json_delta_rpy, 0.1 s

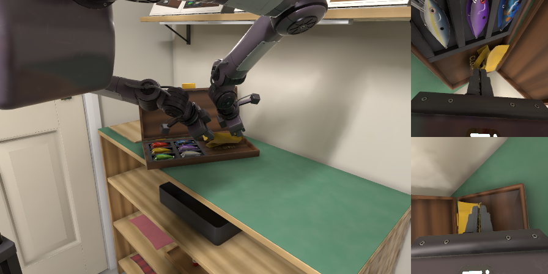R 657 -128 866, 66 -2 -75, -61 -61 -51, 3. L 585 -53 867, 72 -16 -67, 61 61 51, 2. Base. Camera -207 -462 1202, 82 44 -36, 48 -88 1

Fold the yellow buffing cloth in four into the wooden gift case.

{"right": {"position": {"x": -5.1, "y": -5.4, "z": -7.2}, "rotation": {"roll": -0.5, "pitch": 1.0, "yaw": 0.2}, "grip": 0.00}, "left": {"position": {"x": -5.8, "y": -5.9, "z": -6.0}, "rotation": {"roll": -0.3, "pitch": 1.0, "yaw": 0.1}, "grip": 0.00}}
